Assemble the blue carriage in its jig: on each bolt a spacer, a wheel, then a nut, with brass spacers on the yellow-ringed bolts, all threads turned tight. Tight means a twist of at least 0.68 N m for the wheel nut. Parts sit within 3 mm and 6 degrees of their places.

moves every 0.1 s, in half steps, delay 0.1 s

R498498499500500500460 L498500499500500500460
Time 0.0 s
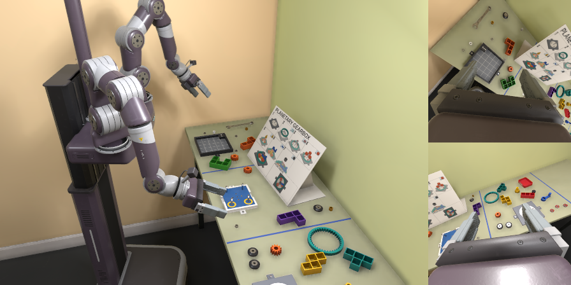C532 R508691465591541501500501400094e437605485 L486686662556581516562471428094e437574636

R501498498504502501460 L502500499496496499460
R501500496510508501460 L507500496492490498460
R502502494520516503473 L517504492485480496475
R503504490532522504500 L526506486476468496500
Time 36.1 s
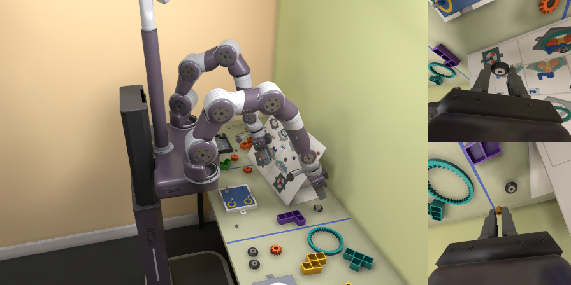C532 R605734522539592506485500599015e544623513 L560727570537592490528499596038e514610583

L508526448498514499500
L504526470498508499500
L500520485
L497514495
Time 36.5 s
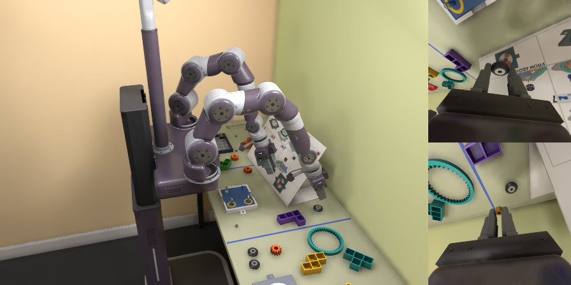C532 R605734522539592506485500599015e544623513 L562733562536592487535500594038e517615578

hold
hold
hold
hold
hold
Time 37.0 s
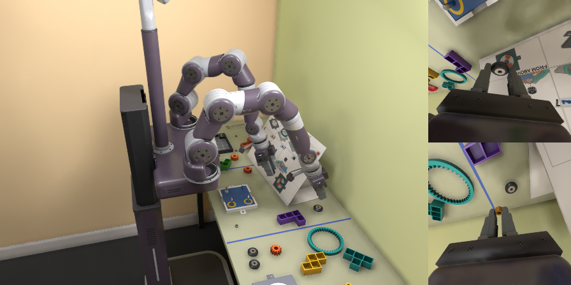C532 R605734522539592506485500599015e544623513 L562734562537592486535500594038e518615578

R497496503 L497500503
L497500505
hold
R498498501
hold
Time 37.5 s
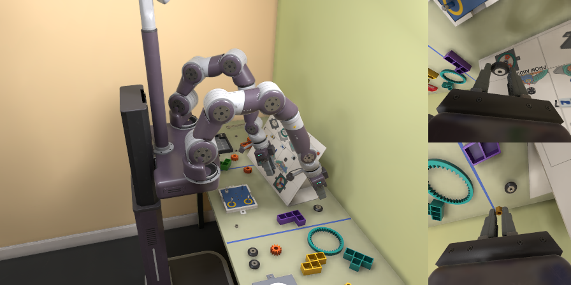C532 R605734523539592506485500599015e544623513 L562734563537592486535500594038e518615578

hold
B493502500
B482504500
B470507500
B459510501
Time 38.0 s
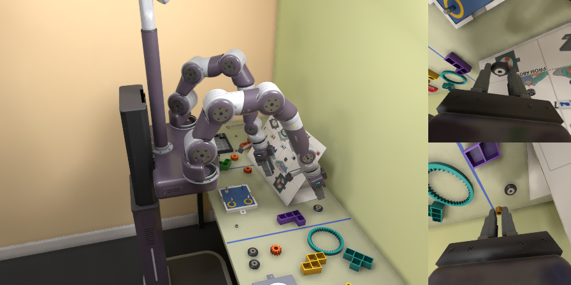C532 R601734523538592506485500599015e536623513 L558734563536592486535500594038e511615578

B449512501
B443513501
B440514501
B440514501
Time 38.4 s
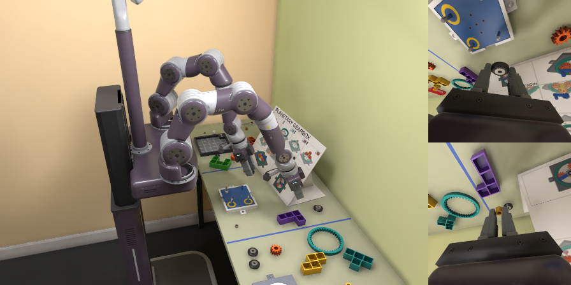C532 R576733523539592506485500599015e512623514 L533734563537592487535500594038e486615579

B442514500
B447513500
B454511501
B464508501
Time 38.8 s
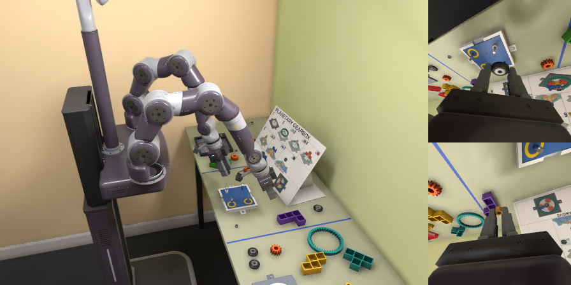C532 R551733523539592506485500599015e488623514 L507734563537592487534500594038e462616579

B475506500
B488503500
hold
hold
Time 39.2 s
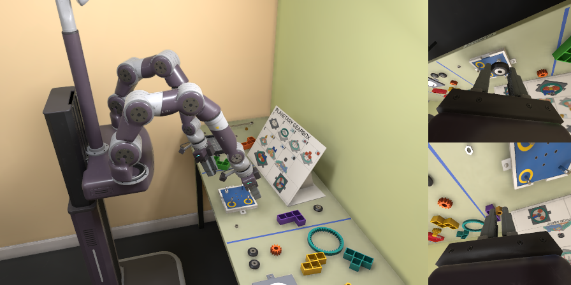C532 R541733523539592506485500599015e481623514 L498733563537592487534500594038e455615579

hold
hold
hold
hold
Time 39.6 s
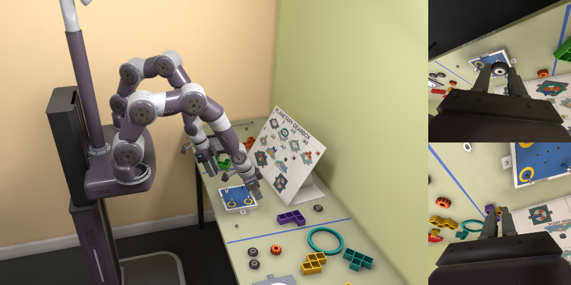C532 R543734524539592506485500599015e481623514 L499734563537592487534500594038e455615579

hold
hold
L509498496
L523498492
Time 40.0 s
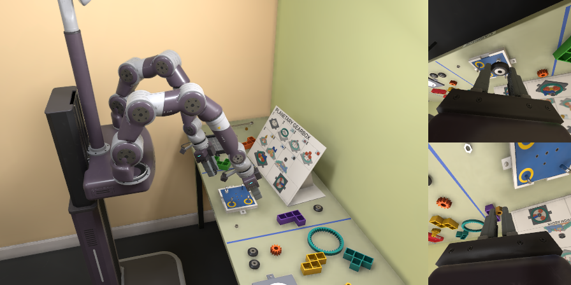C532 R542734524539592506485500599015e481623514 L499734563537592487534500594038e455616579

L539502486
L552506483
L552520483
L545530485
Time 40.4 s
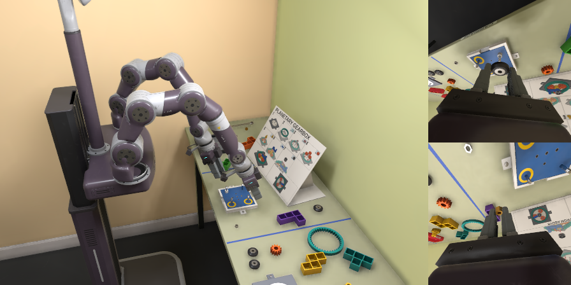C532 R542734523539592506485500599015e481623514 L509735560536592487534500594038e460621577

L525536490500498500500
L509536496
L500524500
L498512501
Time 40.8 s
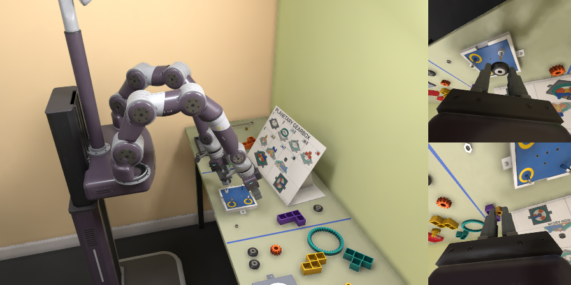C532 R542734523539592506485500599015e481623514 L514744558536593487534500594038e465628575

hold
L498500501
hold
hold
L496504499
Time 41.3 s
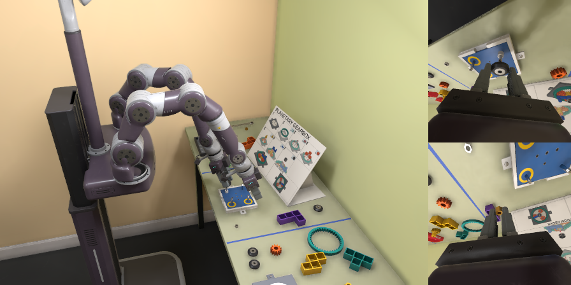C532 R542734523539592506485500599015e481623514 L514745558536592487534500594038e465629575

L496508499
L496510501
L496510501
L498508501
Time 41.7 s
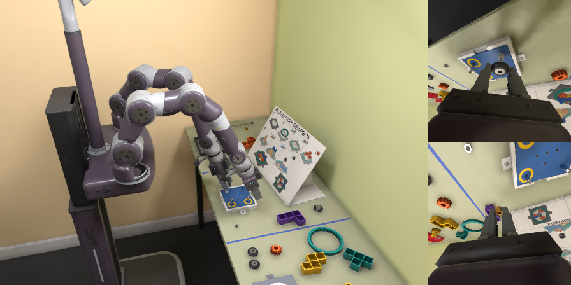C532 R542734523539592506485500599015e481623514 L514747558536592487534500594038e466630575

L498506499
hold
hold
hold
L498504501
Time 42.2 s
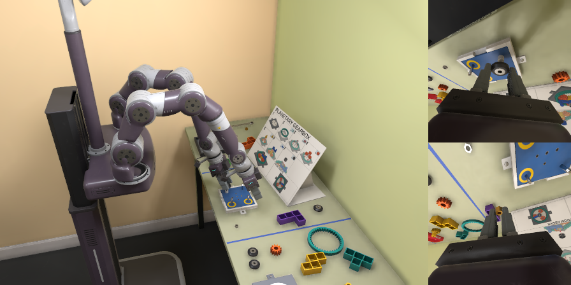C532 R542734524539592506485500599015e481623514 L514748558536592487534500594038e466631575

L498510501
L498514501
L498518501
L498514501
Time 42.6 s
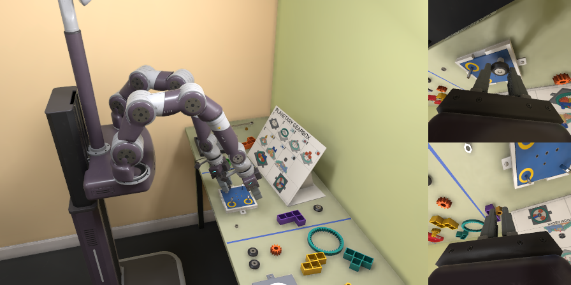C532 R542734523539592506485500599015e481623514 L514752558536592487534500594038e467634574

L498506499498502499510
L498502499
L498500501500500500500
hold
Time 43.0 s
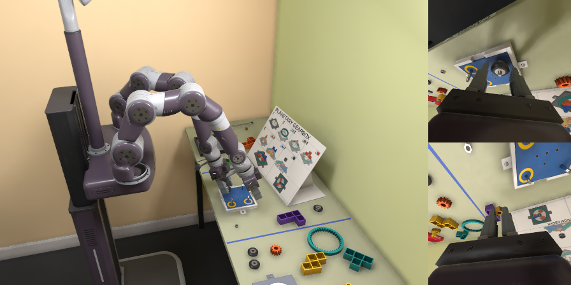C532 R542734524539592506485500599015e481623514 L514753558536592486534500594048e468635575

L498496501
L498488501
R496498501 L498476501
R488498507500498500500 L498458499
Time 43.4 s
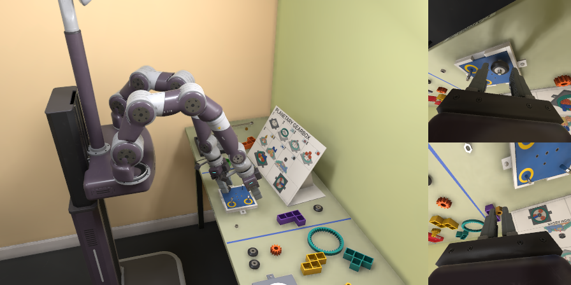C532 R542734523539592506485500599015e481623514 L514750558536592487534500594048e467633575

R477496515500496500500 L497442503500498500480
R460496525498492499500 L496436515500492500500
R443498534498490499500 L492440531497486503500
R430500543500486500500 L488454553496474507500
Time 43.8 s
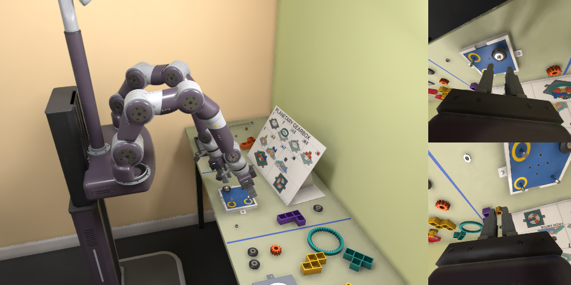C532 R534734528538592508479500598015e478620517 L513738561536592488529501596028e462622578

R425504548500484500500 L484472574494462509500
R434512545500484500500 L480486592491452510500
R447520536500486500500 L478496604491446510500
R467526522 L479500610491442510500
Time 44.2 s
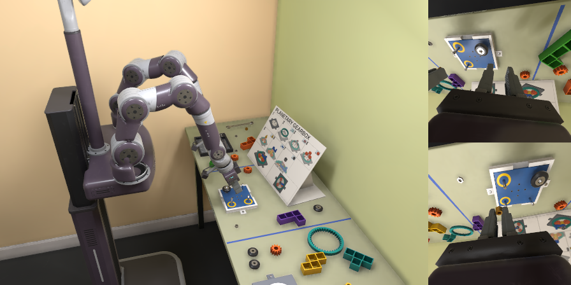C532 R521736537538592512468501595015e473620521 L509734579533594494495508600028e460617588

R482526512501496502500 L478502614491440510500
R492518506 L476500614491440510500
R496510501 L474502613492438508500
R496504499 L473502615492438508500
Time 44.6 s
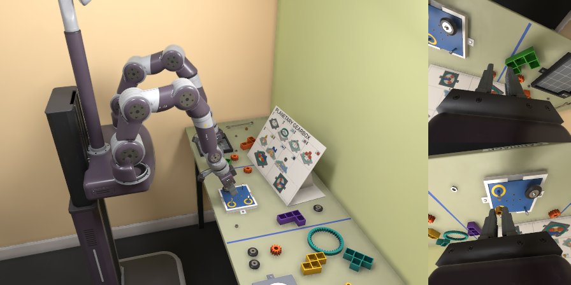C532 R519741538536592513467500594015e475623523 L505734602527596501452513587028e459616600

L471502615494436509500
Re524492511 L472502613494436509500e504498538
L474502611494436509500
L476500612492436506500
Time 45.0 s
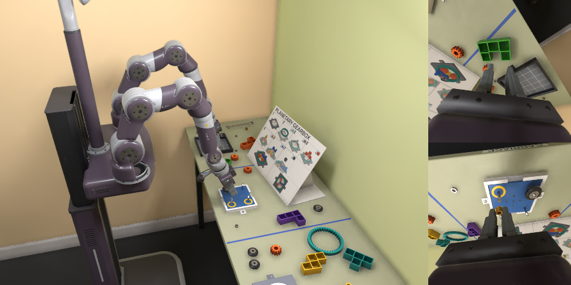C532 R518741538536592513467500594015e478622524 L500734626519598505417513554028e459615614

L475500609492438506500
L473500607494438507500
R498498499 L475500607494438507500
L476500605495440505500
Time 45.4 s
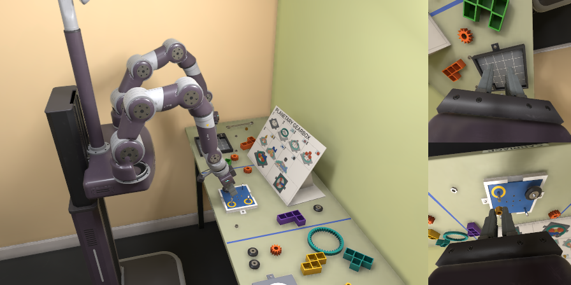C532 R518741539536592513467500594015e478622524 L495734650512599506401511510028e456618628

L476500605495440505500
L478500606494442507500
L476500605494442507500
L476500605497444505500
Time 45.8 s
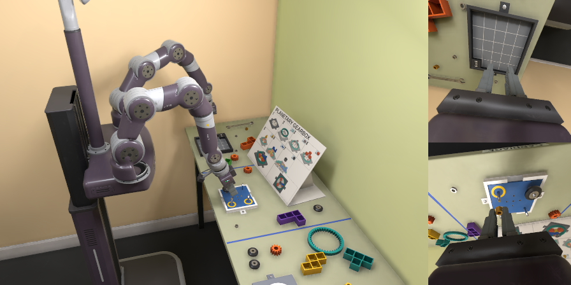C532 R518741539536592513467500594015e478622524 L490734672505600504406506467028e453624641

L477500601497446505500
L480508592497452505500
L481520578497460505500
L487534557497472503500
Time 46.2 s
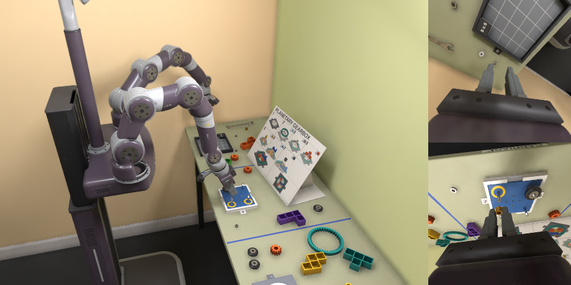C532 R518741539536592513467500594015e478622524 L486736692501600500423501436028e451634652

L493546535499482502500
L496548515502490501500
L497544503
L499530498
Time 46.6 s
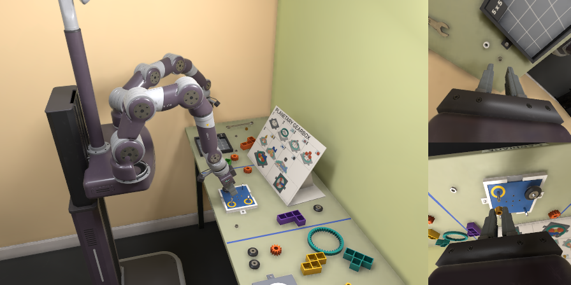C532 R518741539536592513467500594015e478622524 L485747697499600500429499429028e451644656

L499516498
hold
hold
hold
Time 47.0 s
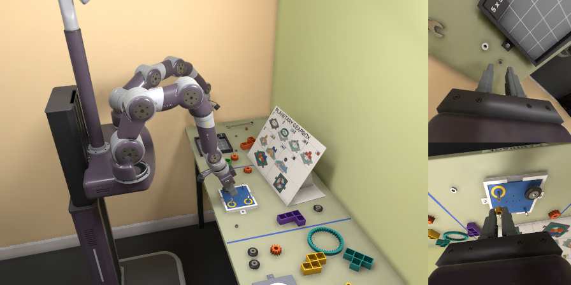C532 R518741539536592513467500594015e478622524 L485749697500600500429500429028e452646657

hold
hold
R499500496 L499496496
hold
R499498496
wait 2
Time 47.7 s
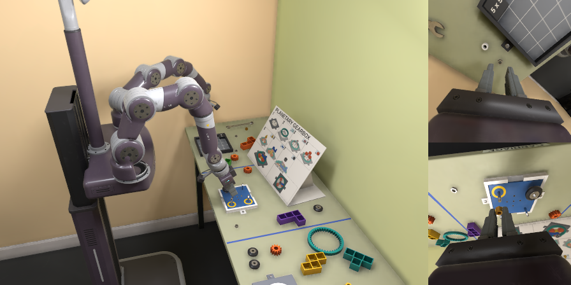C532 R519741538536592513467500594015e478622524 L485749697500600500429500429028e452645657

R498504499
R496510499499500498500
R496516501
R496518501500498500500
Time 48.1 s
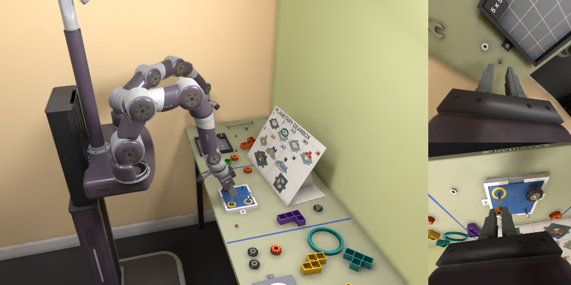C532 R518744539537592512467501594015e478624525 L485749697500600500429500429028e452645657

R496518501
R496514499
R499508498
R499506498
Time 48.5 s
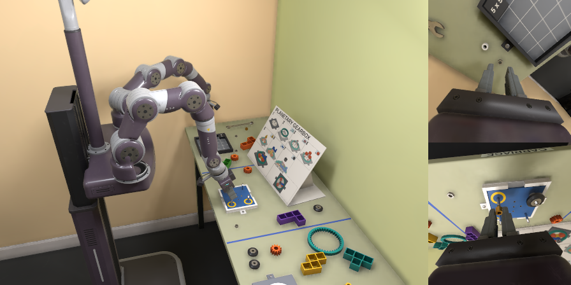C532 R518747539537592513466500594015e480627525 L485749697500600500429500429028e452645657

hold
hold
hold
R499504498 L499506498500496500496
R499510498 L499516496501490498500
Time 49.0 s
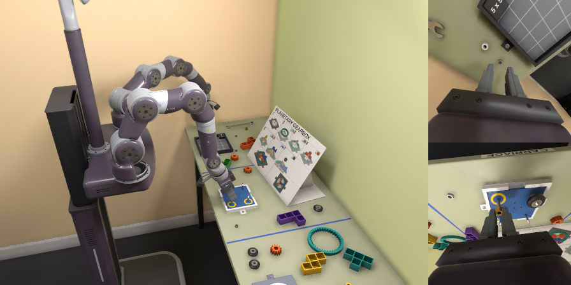C532 R518748539537592513466500594015e480628525 L485749697500600500429500429028e452646657

R499518498 L499530496501486498500
R499524498 L499540498500482500500
R499524498 L499540498500486500500
R501520498 L499532498
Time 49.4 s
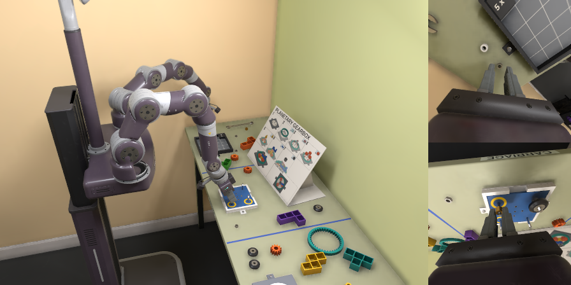C532 R518752539537592513466500594015e482632526 L485757697500600500438500422024e453653658

R499514498 L499520498
R497506497 L499508498
L499502498
R498500499
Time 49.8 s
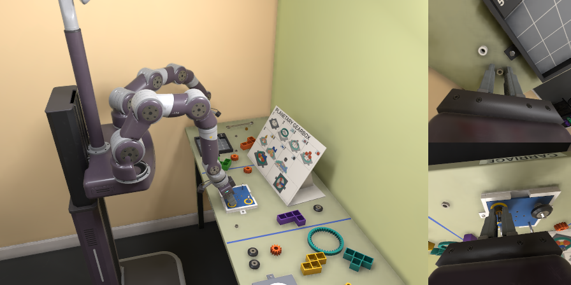C532 R518755539537592513466500594015e483634526 L485761697500600500439500421024e453656658

hold
R499500498500500500512 L499496498500498500476
hold
hold
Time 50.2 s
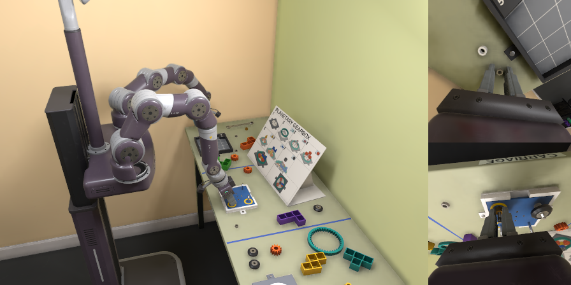C532 R518755539537592513466500594027e483634526 L485761697500600500439500421024e453656658

hold
hold
hold
hold
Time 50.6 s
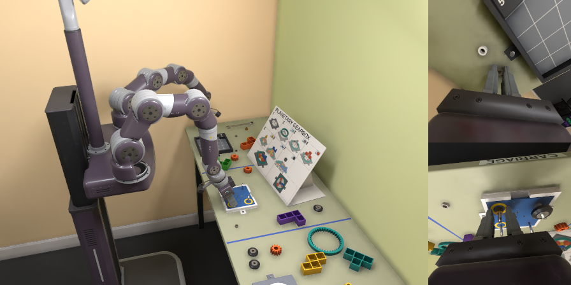C532 R518755539537592513466501594027e483634526 L485761697500600500439500421012e453656658

hold
R499496498 L499496498
R499488498 L499488498
R499478498 L498474499
R499460498 L498454499
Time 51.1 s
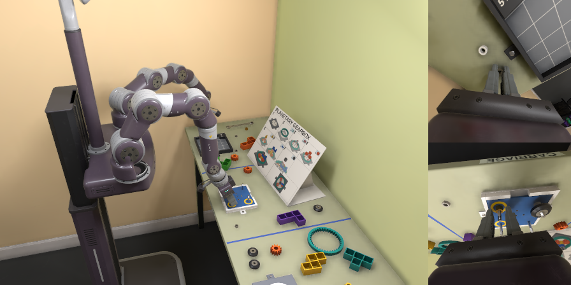C532 R518753539537592513466501594027e482632526 L485759697500600500439500421012e453653658

R499442498 L499436498
R500432492500502500500 L499422496
R505432483500504500527 L500416492
R510444463499510502500 L503426474499498502500
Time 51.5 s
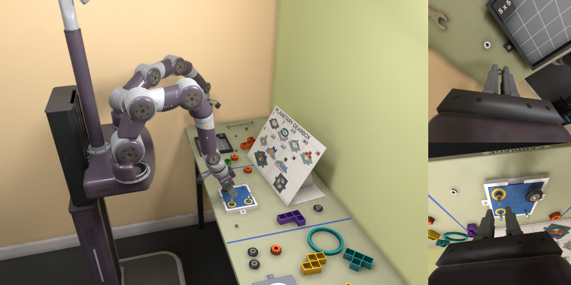C532 R518739537537592512467501595048e477620523 L485743696501600500439500421012e451640655

R515460444499518502500 L508442455499496502500
R521480421499524502500 L512462431500496500500
R525492405499528502500 L516478411500494500500
R525498397499530502500 L519490397500492500500
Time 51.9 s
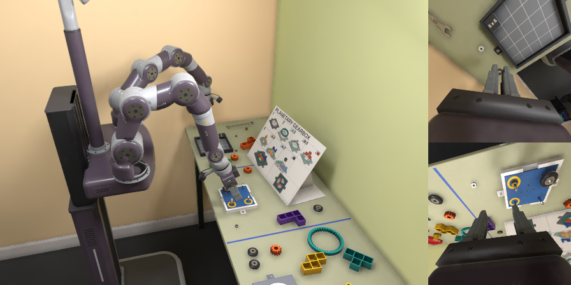C532 R523734522537593506483500599054e476616514 L488734683500600501442501418012e452629647

R526500395499530502500 L520496394498494499500
R527500393499530502500 L519498391498496499500
R527500393499530502500 L519500389498496499500
R527500393499528502500e502518447 L519500389e515492469
